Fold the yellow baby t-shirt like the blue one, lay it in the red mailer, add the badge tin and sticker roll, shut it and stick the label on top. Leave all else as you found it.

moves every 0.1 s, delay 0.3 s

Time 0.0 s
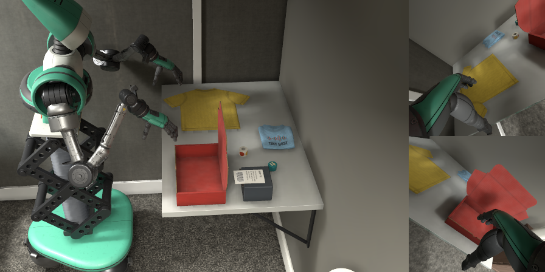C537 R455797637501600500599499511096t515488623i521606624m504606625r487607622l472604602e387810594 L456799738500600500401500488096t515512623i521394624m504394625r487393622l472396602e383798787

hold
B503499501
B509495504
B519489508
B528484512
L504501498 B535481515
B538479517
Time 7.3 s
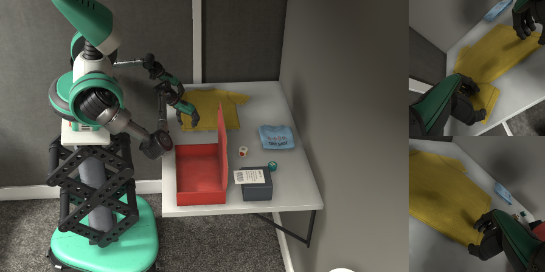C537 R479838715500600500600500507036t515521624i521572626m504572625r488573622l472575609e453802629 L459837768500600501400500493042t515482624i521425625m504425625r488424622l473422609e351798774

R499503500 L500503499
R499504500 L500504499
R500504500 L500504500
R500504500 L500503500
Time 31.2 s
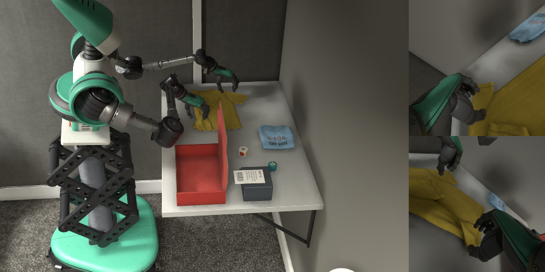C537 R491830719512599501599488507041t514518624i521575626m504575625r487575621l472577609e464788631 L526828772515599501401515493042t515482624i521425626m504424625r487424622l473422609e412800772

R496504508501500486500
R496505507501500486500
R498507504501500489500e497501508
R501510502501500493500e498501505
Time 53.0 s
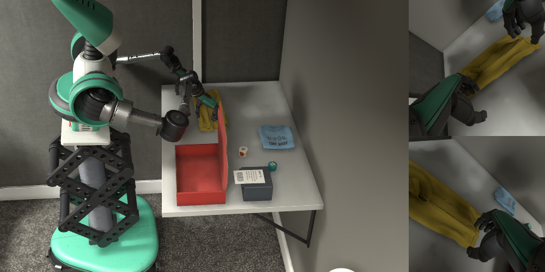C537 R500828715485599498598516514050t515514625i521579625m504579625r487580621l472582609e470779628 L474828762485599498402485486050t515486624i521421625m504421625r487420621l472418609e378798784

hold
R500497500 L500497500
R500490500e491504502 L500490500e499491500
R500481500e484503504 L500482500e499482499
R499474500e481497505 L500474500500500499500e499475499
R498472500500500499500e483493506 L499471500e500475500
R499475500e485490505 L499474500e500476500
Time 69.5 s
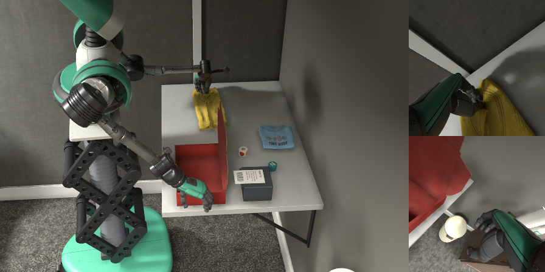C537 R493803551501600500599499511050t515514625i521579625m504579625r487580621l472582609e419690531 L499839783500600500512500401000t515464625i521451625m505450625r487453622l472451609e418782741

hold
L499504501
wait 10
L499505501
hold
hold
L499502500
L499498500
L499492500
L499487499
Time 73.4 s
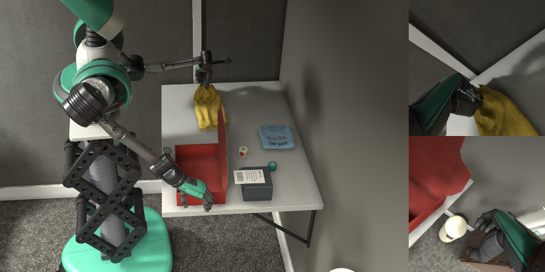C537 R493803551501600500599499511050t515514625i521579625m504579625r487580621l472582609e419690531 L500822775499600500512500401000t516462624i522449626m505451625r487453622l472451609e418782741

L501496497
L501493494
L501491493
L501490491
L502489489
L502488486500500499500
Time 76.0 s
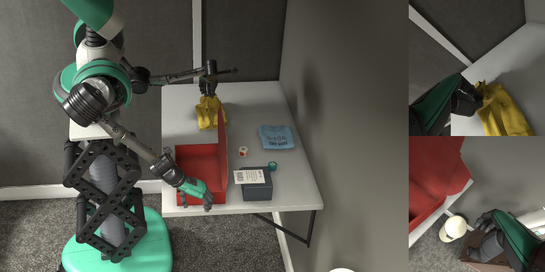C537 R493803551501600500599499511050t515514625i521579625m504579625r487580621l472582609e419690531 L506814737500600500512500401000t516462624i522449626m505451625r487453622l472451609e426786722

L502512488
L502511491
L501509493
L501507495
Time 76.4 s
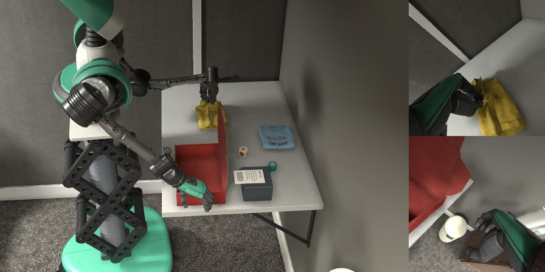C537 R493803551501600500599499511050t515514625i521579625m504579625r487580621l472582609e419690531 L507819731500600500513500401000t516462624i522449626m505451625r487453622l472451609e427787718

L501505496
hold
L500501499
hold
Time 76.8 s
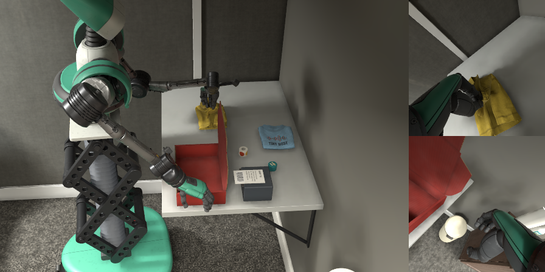C537 R493803551501600500599499511050t515514625i521579625m504579625r487580621l472582609e419690531 L508823729500600500512500401000t516462624i522449626m505451625r487453622l472451609e427787715

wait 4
L500500499
L500502497
L501505494
L501507493
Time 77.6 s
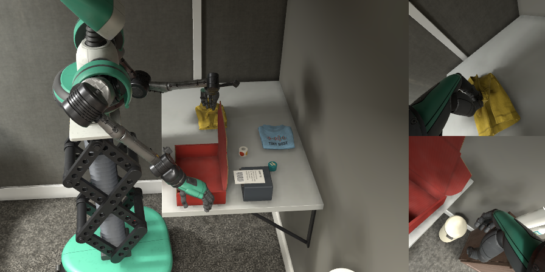C537 R493803551501600500599499511050t515514625i521579625m504579625r487580621l472582609e419690531 L508824728500600500512500401000t516462624i522449626m505451625r487453622l472451609e427787715

L501507492
L501507492
L501508493
L501509494
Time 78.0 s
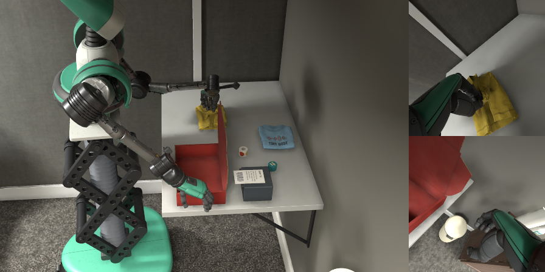C537 R493803551501600500599499511050t515514625i521579625m504579625r487580621l472582609e419690531 L508826726500600500512500401000t516462624i522449626m505451625r487453622l472451609e427787714

L500509495
L500509495
L500507496
L501505497
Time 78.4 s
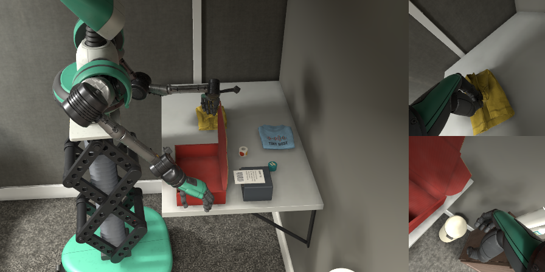C537 R493803551501600500599499511050t515514625i521579625m504579625r487580621l472582609e419690531 L508829723500600500512500401000t516462624i522449626m505451625r487453622l472451609e427788711

L500503499
hold
hold
hold
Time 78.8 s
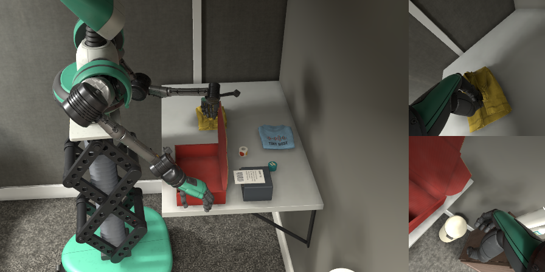C537 R493803551501600500599499511050t515514625i521579625m504579625r487580621l472582609e419690531 L509832722500600500512500401000t516462624i522449626m505451625r488454622l472451609e427788710

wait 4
L501499498t505461479i497523489m500510494r500499500l500499500
L501499497t503475489i498510496m499501497r499492501l499493501
L501499496t500499498i499493499m499488500r500487501l499484501
L500500496t500513500i500484500m500480501r499477502l500482500
L500500496t500517501i500484500m501483501r500484500
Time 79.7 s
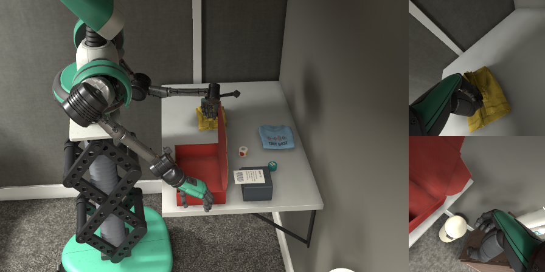C537 R493803551501600500599499511050t515514625i521579625m504579625r487580621l472582609e419690531 L509832721500600500512500401000t516462624i522449626m505451625r488453622l472451609e427788710

L500500497t500514501i500488499r501492499l501493499
L500499498t500505500i500496499m500498499l501496500
L501499498m499500500r500500499
L501499498t500499500m500501500l500499500
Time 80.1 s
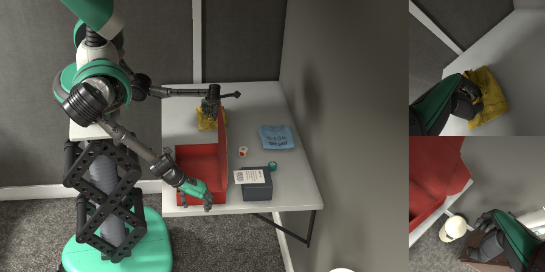C537 R493803551501600500599499511050t515514625i521579625m504579625r487580621l472582609e419690531 L509832720500600500512500401021t515471624i521435626m504434625r487432623l472433610e428787709

L500498499
L499496500
L499494500
L500490500
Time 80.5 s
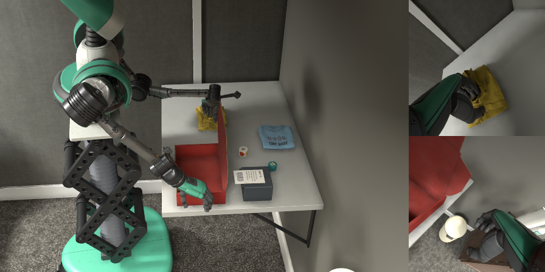C537 R493803551501600500599499511050t515514625i521579625m504579625r487580621l472582609e419690531 L509832719500600500512500401029t515475624i521431625m504431625r487431621l473429609e428787709

L500487500
L500486500
L500486501e502499505
L500486503499500500500e502499506
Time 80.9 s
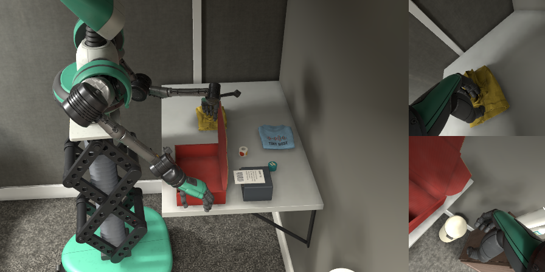C537 R493803551501600500599499511050t515514625i521579625m504579625r487580621l472582609e419690531 L509829719500600500512500401028t515475624i521431625m504432625r487431621l472429609e428787709

L500486505e502499506
L500486507
L500487509
L499489511
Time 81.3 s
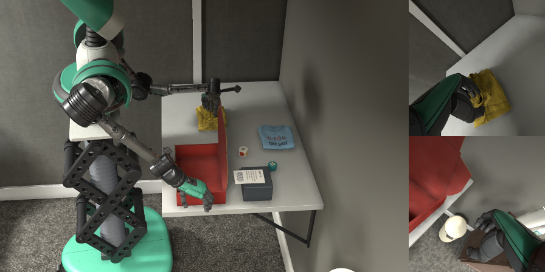C537 R493803551501600500599499511050t515514625i521579625m504579625r487580621l472582609e419690531 L509823719500600499512499401028t515475624i521431625m504432625r487431621l472429609e429787711

L498491513
L499495513
L499498512
L499499513
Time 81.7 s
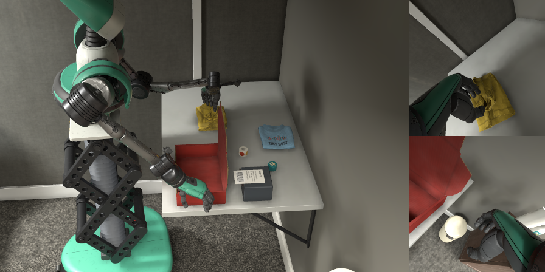C537 R493803551501600500599499511050t515514625i521579625m504579625r487580621l472582609e419690531 L509818723500600499512499401028t515475624i521431625m504432625r487431621l472429609e429786714

L498499514
L498499515
L499499515
L499500510
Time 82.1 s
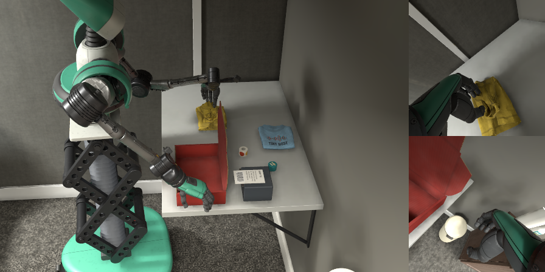C537 R493803551501600500599499511050t515514625i521579625m504579625r487580621l472582609e419690531 L508817729500600499512499401028t515475624i521431625m504432625r487431621l472429609e428787716

hold
hold
hold
L500499500501501500500t500507500i500494500m500493500r500493500l500494500
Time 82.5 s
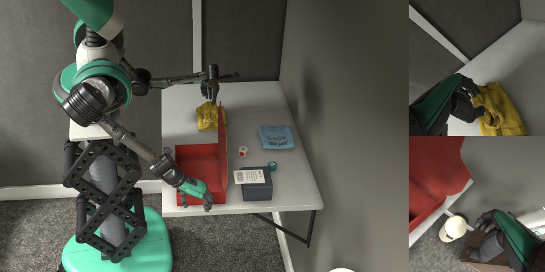C537 R493803551501600500599499511050t515514625i521579625m504579625r487580621l472582609e419690531 L508817733500600499512499401028t515475624i521431625m504432625r487431621l472429609e427786718

L500499500501503500500t500512500i500488500m500488500r500488500l501490500
L500499501500505500500t500516500i500484500m500484500r500486500l500484500
L500499501500507500500t500515500i500486500m500485500r500486500l500485499
L499499501500508500500
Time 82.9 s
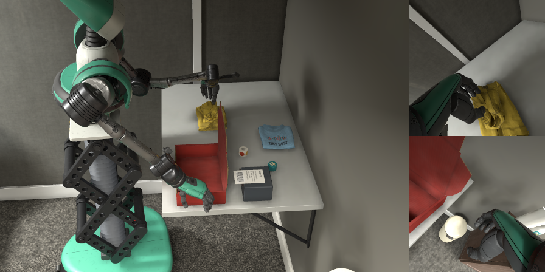C537 R493803551501600500599499511050t515514625i521579625m504579625r487580621l472582609e419690531 L508817733500600500511500401040t515481624i521425625m504425625r487425622l472423609e427787718

L499499501500509500500
L500499501500510500500
L500498501500511500500
L500498501500512500500
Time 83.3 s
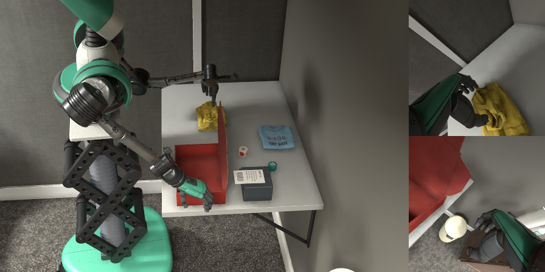C537 R493803551501600500599499511050t515514625i521579625m504579625r487580621l472582609e419690531 L507817734500600500502500400068t515495624i521412625m504411625r487411622l472408608e425787720

L499498501500514500500
L499498501500515500500
L499498502500516500500
L500498502500517500500
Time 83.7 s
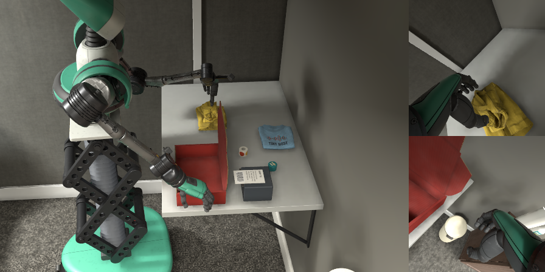C537 R493803551501600500599499511050t515514625i521579625m504579625r487580621l472582609e419690531 L508816734500600500485500401070t515496624i521411625m504411625r487411622l472408608e422788723

L500498502500518500500
L500498502500519499500
L500498502500519499500
L499499502500518500500
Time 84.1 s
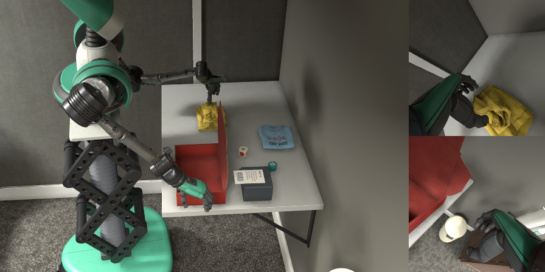C537 R493803551501600500599499511050t515514625i521579625m504579625r487580621l472582609e419690531 L507815735500600500459500409070t515496624i521411625m504411625r487411622l472408608e416788729

L499498502500518500500
L499499502500518500500
L499498502500519500500
L499498503500519500500
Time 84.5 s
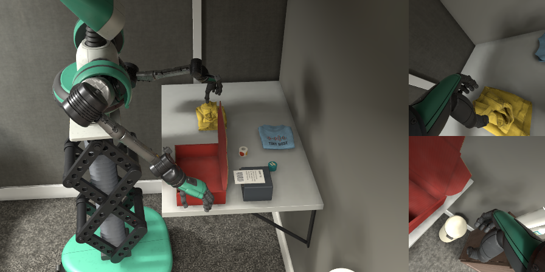C537 R493803551501600500599499511050t515514625i521579625m504579625r487580621l472582609e419690531 L507815736500600501440501420070t515496624i521411625m504411625r487411622l472408608e412788734

L499498503500518500500
L498499502500518500500
L498499502499518500500
L498499503499518500500
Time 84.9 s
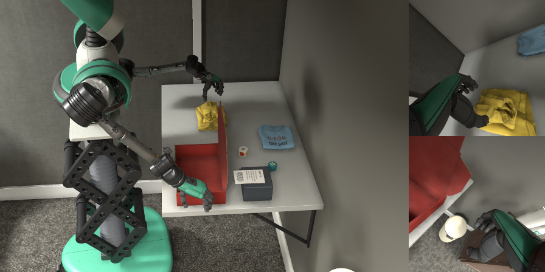C537 R493803551501600500599499511050t515514625i521579625m504579625r487580621l472582609e419690531 L507814737500600501419501442070t515496624i521411625m504411625r487411622l472408608e406785741

L499499503500518500500
L498499502500519500500
L498499502500519500500
L498499502499518500500
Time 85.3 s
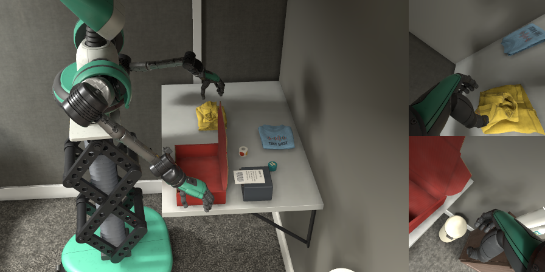C537 R493803551501600500599499511050t515514625i521579625m504579625r487580621l472582609e419690531 L506814737500600501406500465070t515496624i521411625m504411625r487411622l472408608e402782747

L499500501499518500500
L499500501500518500500
L498500501500518499500
L498500501500518500500
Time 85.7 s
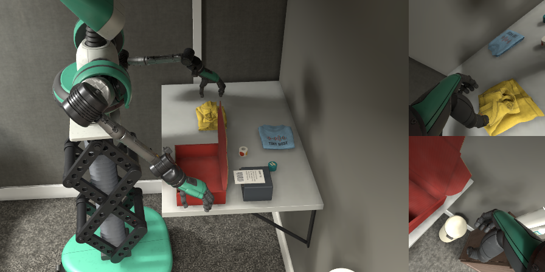C537 R493803551501600500599499511050t515514625i521579625m504579625r487580621l472582609e419690531 L506813738500600501401500487070t515496624i521411625m504411625r487411622l472408608e400779752

L498501501500519500500
L499501501500519500500
L498501501499518500500
L498501501499518500500
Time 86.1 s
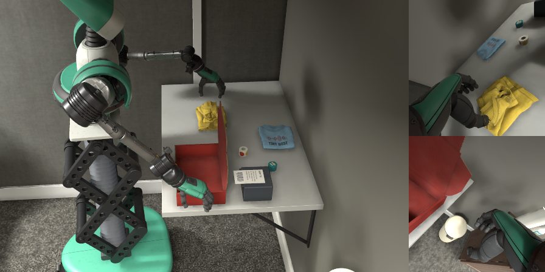C537 R493803551501600500599499511050t515514625i521579625m504579625r487580621l472582609e419690531 L505813738500600501401500517070t515496624i521411625m504411625r487411622l472408608e399774757

L498501500500519500500
L499501500500519500500
L499501501500518500500
L499502500500518500500
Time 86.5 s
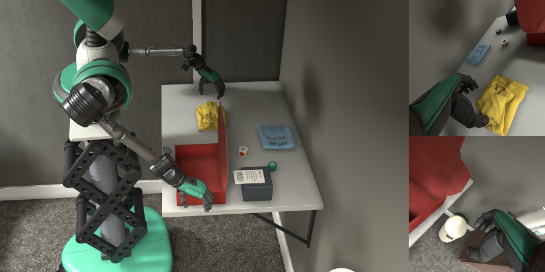C537 R493803551501600500599499511050t515514625i521579625m504579625r487580621l472582609e419690531 L505814738500600500408500539070t515496624i521411625m504411625r487411622l472408608e400771759

L498501500500519500500
L499501500500519500500
L499502500500518500500
L499502500500518500500
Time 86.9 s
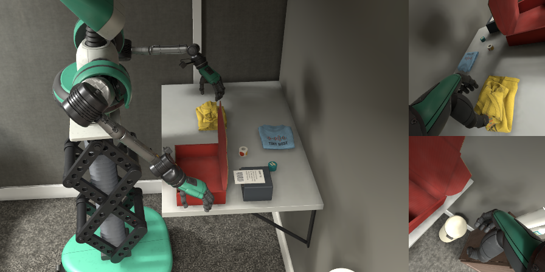C537 R493803551501600500599499511050t515514625i521579625m504579625r487580621l472582609e419690531 L504815739500600501424500565070t515496624i521411625m504411625r487411622l472408608e404770760

L499502500500518500500
L499503500500518501500
L499503500500517501500
L500503500500516500500
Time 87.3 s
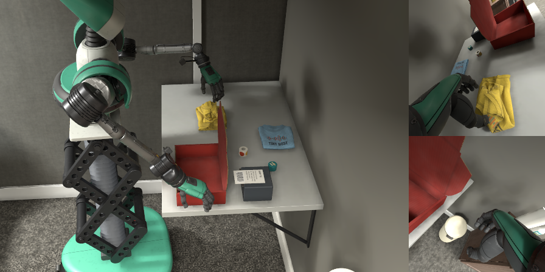C537 R493803551501600500599499511050t515514625i521579625m504579625r487580621l472582609e419690531 L504816739501600501443500582070t515496624i521411625m504411625r487411622l472408608e409769760

L500503500500515500500
L499502500500513500500
L499502500500512500500
L500502500500511500500
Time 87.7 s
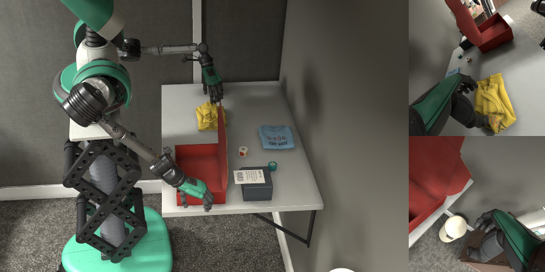C537 R493803551501600500599499511050t515514625i521579625m504579625r487580621l472582609e419690531 L503817739500600501463500593070t515496624i521411625m504411625r487411622l472408608e415769758

L500501500500509500500
L499501500500508500500
L500501500500507500500
L500501500500506500500
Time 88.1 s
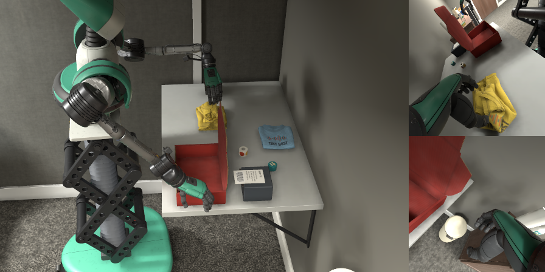C537 R493803551501600500599499511050t515514625i521579625m504579625r487580621l472582609e419690531 L503818738500600500478500598070t515496624i521411625m504411625r487411622l472408608e419768757

L500501500500504500500
hold
hold
L500500500500498500500t500496500i500504500m500503500r500503500l500503501
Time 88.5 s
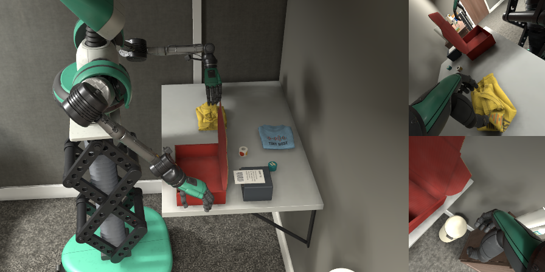C537 R493803551501600500599499511050t515514625i521579625m504579625r487580621l472582609e419690531 L503818738500600500486500599070t515496624i521411625m504411625r487411622l472408608e421768756

L500500500500496500500t500490500i500510500m500508500r500509500l500508501
L500500499500493500500t500487500i500513500m500512500r500512500l500512501
L500499499500491500500t500488500i500512500m500512500r500512500l500511500
L500500498500489500500t500490500i500512500m500512500r500512500l500510499
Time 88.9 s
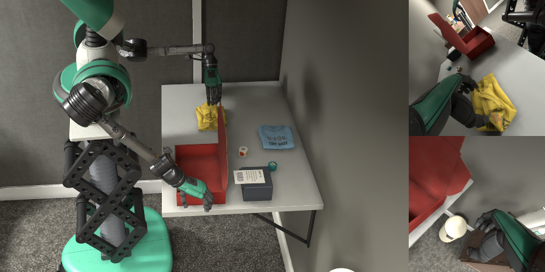C537 R493803551501600500599499511050t515514625i521579625m504579625r487580621l472582609e419690531 L503818738500600500486500599066t515493624i521414625m504412625r487413622l472410609e421768756

L500500498500487500500t500491500i500504500m500507500r500505500l500509500
L500500497500484500500t500498500i500504500m500505500r500505500l500504500
L500499498500482500500t500497500m500503500l500503500
L500500498500482500500m500501500l500501500
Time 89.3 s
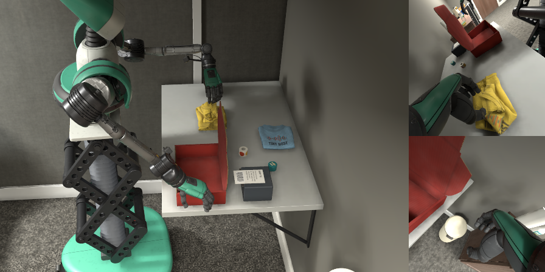C537 R493803551501600500599499511050t515514625i521579625m504579625r487580621l472582609e419690531 L503819738500600500470500595033t515477624i521430625m504429625r487429622l472427609e417769757

L500500497500482500500t501488497i500506499m500503499
L501500497500482500500t500498500i500501500m500501500
L501500498500482500500t500492498i500504499m500503499
L500500498500482500500t499505502i500497501m500499501e486499504
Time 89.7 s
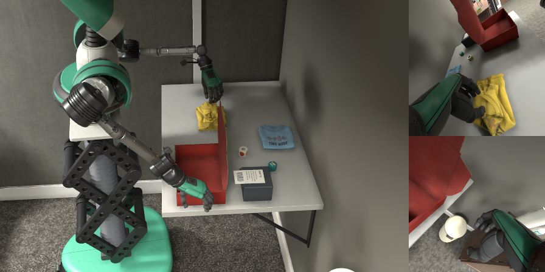C537 R493803551501600500599499511050t515514625i521579625m504579625r487580621l472582609e419690531 L503818737500600500447500585025t515472624i521433625m504432625r487432622l472429609e410770758

L500500498500481500500t500504501
L500500498500481500500
L500500497500482500500t500502500
L501500498500482500500
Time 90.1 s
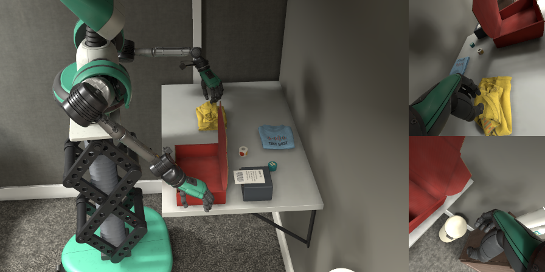C537 R493803551501600500599499511050t515514625i521579625m504579625r487580621l472582609e419690531 L504818736500600501427499568025t515472624i521433625m504432626r487432622l472430609e405770759

L501500498500482500500
L500501498500481500500
L500501498500481500500
L500501498500482500500
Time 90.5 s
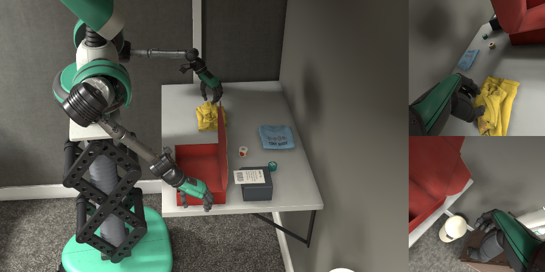C537 R493803551501600500599499511050t515514625i521579625m504579625r487580621l472582609e419690531 L504819735499600500412499547027t515474624i521432626m504432626r487432622l472430609e401771759

L501501498500482500500
L501501498500481500500
L501502498501481500500
L500502498501482500500
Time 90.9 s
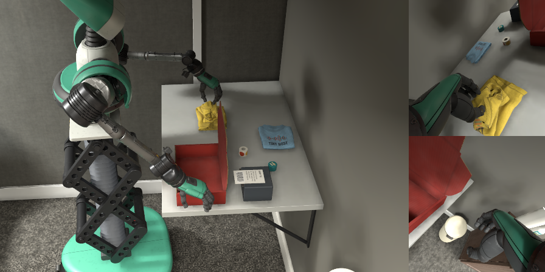C537 R493803551501600500599499511050t515514625i521579625m504579625r487580621l472582609e419690531 L504819734500600500403500522027t515474624i521432626m504432626r487432622l472430609e398774757

L500502498500482500500
L500502499500484500500
L501502499500485500500
L501501499500488500500
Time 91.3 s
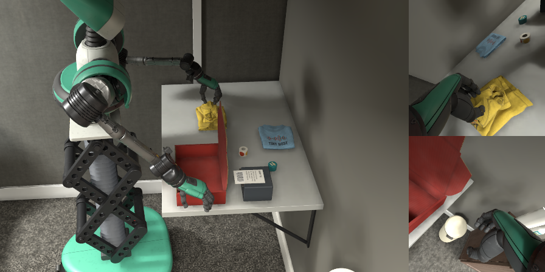C537 R493803551501600500599499511050t515514625i521579625m504579625r487580621l472582609e419690531 L504820734500600501400500499027t515474624i521432626m504432626r487432622l472430609e398777754

L500501499500490500500
L500501499501492500500
L500501500501494500500
L501500499500497500500
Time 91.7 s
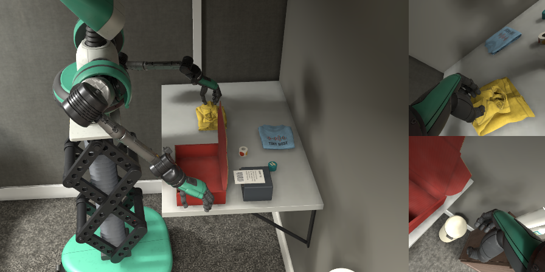C537 R493803551501600500599499511050t515514625i521579625m504579625r487580621l472582609e419690531 L505821733500600500402500479027t515474624i521432626m504432626r487432622l472430609e398781749

L500500500
hold
hold
L500501500
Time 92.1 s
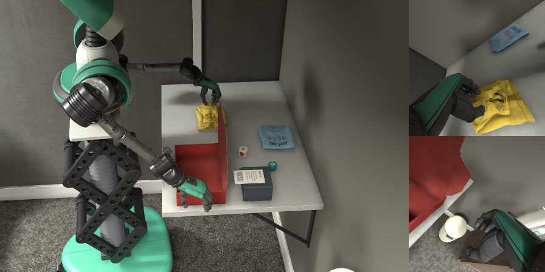C537 R493803551501600500599499511050t515514625i521579625m504579625r487580621l472582609e419690531 L505821733500600500404500472027t515474624i521432626m504432626r487432622l472430609e399783747

L500504500
L500507500
L500509501
L501510501
L501510500
